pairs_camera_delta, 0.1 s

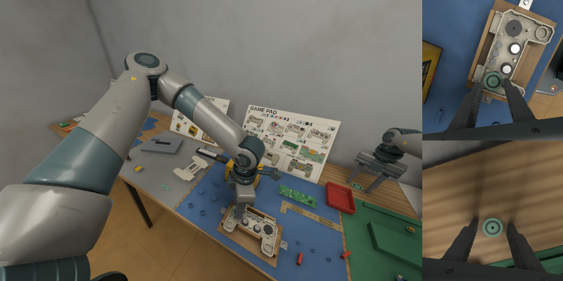R 675 206 645, 0 83 56, 56 47 -69, 55. L 95 245 506, 0 83 56, -3 56 -83, 42. Base. Camera 545, 0 -83 -56

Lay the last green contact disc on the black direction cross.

R: position x=+0 y=+0 z=+0 rotation rx=-0.1 ry=-0.1 rz=+0.1 grip=-19 | L: position x=-41 y=-27 z=+2 rotation rx=+0.0 ry=+3.7 rz=+2.6 grip=-4 | base forward=+0 left=+0 turn_left=+0.0
